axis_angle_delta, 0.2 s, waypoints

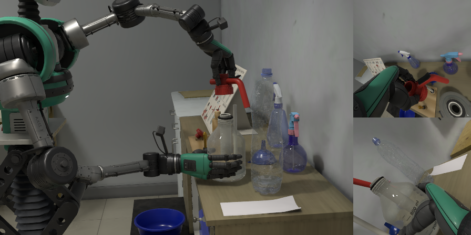R 565 -74 933, 87 50 0, 50 -87 1, 96, tips 14 -14 122, 21 110 122, 4 109 122, -12 109 121, -28 106 101. L 582 25 1141, 3 -6 -100, -77 -64 1, 34, tips 15 -23 124, 21 -71 125, 3 -74 126, -12 -65 122, -27 -88 110. Base. Camera 363 -1371 1331, 5 98 -21, 100 -6 -5

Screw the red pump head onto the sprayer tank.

right position: 0.0 0.0 0.0; rotation: 0.85 0.52 0.08 0.1; gripper: 9.4; thumb: -0.1 0.9 0.2; index: -0.1 -1.0 0.3; middle: 0.0 -0.2 0.1; ring: 0.1 -0.3 0.1; little: 0.0 0.0 0.1
left position: -0.6 -5.3 -1.7; rotation: 0.10 0.20 0.98 5.1; gripper: 2.0; thumb: 0.5 -3.9 -1.5; index: -0.1 2.5 -0.8; middle: 0.1 1.8 -0.6; ring: 0.0 0.1 0.0; little: 0.0 0.0 0.0
